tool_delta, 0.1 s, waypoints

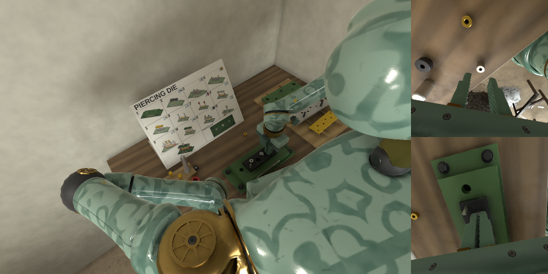R 161 723 469, -1 100 1, 57 1 -82, 3. L -66 730 177, -9 98 -19, 90 0 -44, 30. Base. Camera 779, -9 79 61, 99 12 0

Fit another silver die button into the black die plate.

R500500498501501500503 L509498525500500500500 B500500500
